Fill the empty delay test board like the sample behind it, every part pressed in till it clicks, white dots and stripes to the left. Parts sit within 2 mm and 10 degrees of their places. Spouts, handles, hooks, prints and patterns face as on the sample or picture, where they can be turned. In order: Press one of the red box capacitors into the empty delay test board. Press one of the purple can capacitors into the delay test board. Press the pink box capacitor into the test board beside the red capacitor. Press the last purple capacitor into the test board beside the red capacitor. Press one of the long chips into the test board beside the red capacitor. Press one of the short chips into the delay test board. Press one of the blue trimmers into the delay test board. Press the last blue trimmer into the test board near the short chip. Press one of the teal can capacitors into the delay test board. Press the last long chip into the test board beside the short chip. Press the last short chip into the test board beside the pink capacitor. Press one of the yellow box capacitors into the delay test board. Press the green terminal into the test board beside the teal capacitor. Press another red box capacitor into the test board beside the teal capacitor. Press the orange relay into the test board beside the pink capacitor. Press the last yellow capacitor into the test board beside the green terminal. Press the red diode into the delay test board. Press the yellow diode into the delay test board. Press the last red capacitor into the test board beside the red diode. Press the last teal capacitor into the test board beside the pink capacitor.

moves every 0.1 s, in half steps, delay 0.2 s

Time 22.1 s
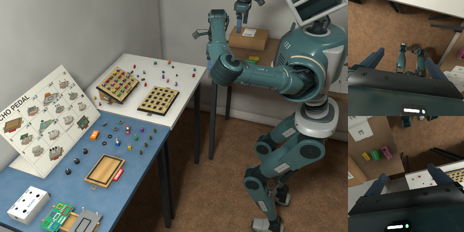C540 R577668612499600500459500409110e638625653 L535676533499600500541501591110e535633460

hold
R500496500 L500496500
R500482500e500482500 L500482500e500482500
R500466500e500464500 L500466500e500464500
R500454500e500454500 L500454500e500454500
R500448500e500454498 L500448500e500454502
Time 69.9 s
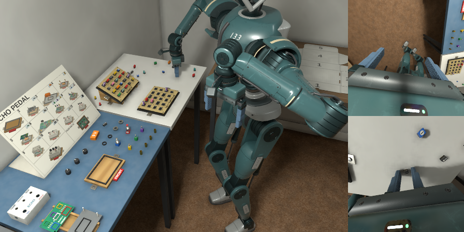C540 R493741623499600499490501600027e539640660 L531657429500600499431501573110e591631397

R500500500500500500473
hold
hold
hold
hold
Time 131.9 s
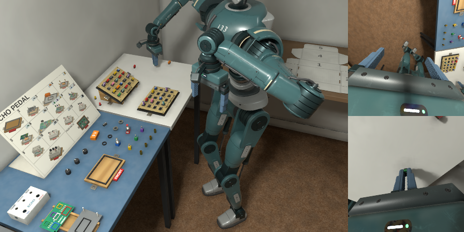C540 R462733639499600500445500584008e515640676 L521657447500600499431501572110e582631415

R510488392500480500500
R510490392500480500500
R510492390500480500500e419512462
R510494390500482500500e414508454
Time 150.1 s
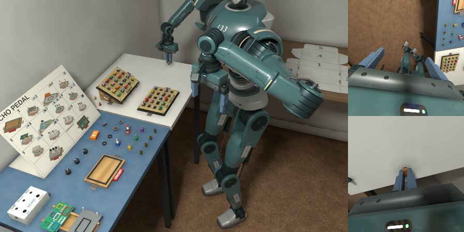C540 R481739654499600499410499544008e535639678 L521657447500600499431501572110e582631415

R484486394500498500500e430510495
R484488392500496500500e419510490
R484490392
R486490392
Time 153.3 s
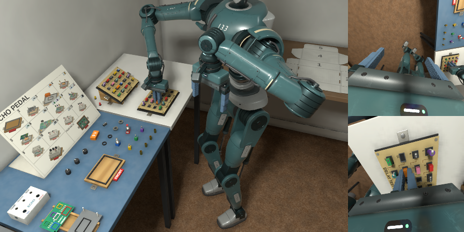C540 R468736557499600500407499536008e461651624 L522657447500600499431501572110e582631415

hold
R500498500
hold
R500498500500502500510
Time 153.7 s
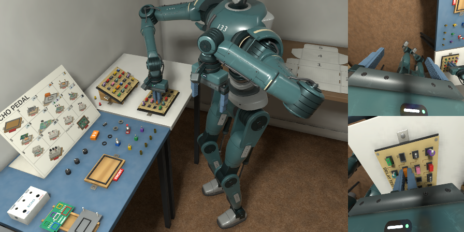C540 R468736557499600500407499537008e461651624 L521657447500600499431501572110e582631415

hold
R500498500500500500500
hold
R500496502
R501478508500498500500
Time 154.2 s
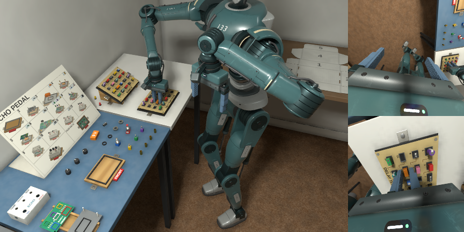C540 R468736557499600500407499537018e461651624 L521657447500600499431501572110e582631415

R502454516500496500500
R495436534500492500500e510454541
R483430551500492500500
R470438567500492500500
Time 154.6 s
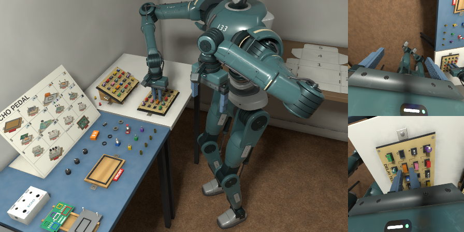C540 R468731558499600500407499536018e462648627 L521657447500600499431501572110e582631415

R457452578500492500500
R448466584502490498500
R444478585502490498500
R440488585502492500500
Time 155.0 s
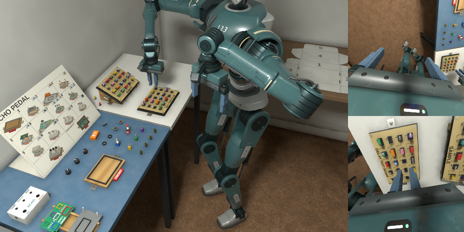C540 R461717574499600499404499529018e471639646 L521657447500600499431501572110e581631415

R438496585502492502500e540494544
R436500582502492500500e531494531
R434506580500492500500
R434510578500490500500
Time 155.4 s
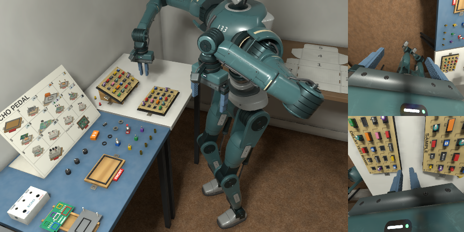C540 R448714592499600500403499523018e480638656 L521657447500600499431501572110e582631415

R434512578502490502500
R432516578502492502500
R433520574500492500500
R431522572500490500500
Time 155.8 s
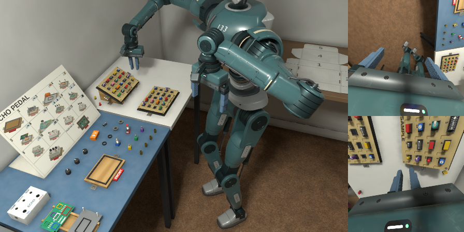C540 R434717609499600500401499516018e484639659 L521657447500600499431501572110e582631415

R431526570500490502500
R429528568502490502500e476506478
R430532566502492502500e469512469
R430536558500492502500e462520460
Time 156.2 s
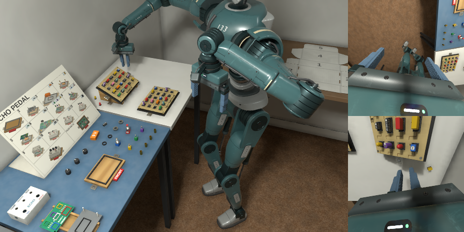C540 R419722625499600500401499510018e480641656 L521657447500600499431501572110e582631415

R435540548500492500500
R445540529500492502500
R459536512500494502500
R476522502
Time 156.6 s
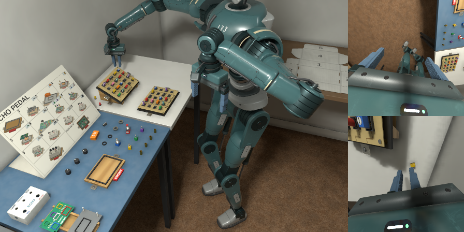C540 R405729636499600500400499504018e472647647 L521657447500600499431501572110e582631415

R492506499502498500500
R500500500
R500500500
hold
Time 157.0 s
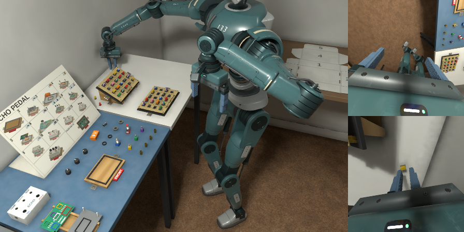C540 R401733637498600501400498501018e470649643 L521657447500600499431501572110e582631415

R500502500500500500507
R508512497498496500500
R515522493498494498500
R511526495498494498500
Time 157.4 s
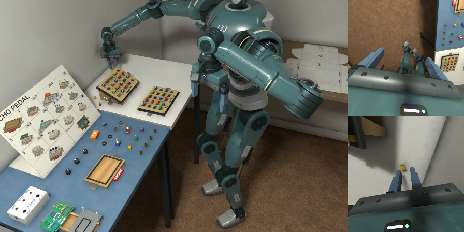C540 R401734637498600500400498500025e470650643 L521657447500600499431501572110e582631415

R504524496
R500518500500500500500
R500512500
R500508500
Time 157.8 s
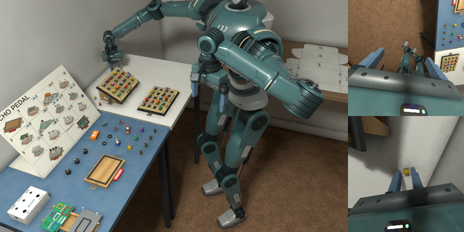C540 R402739636499600499400499497025e470652642 L521657447500600499431501572110e582631415

hold
hold
hold
R500498500500500500474
hold
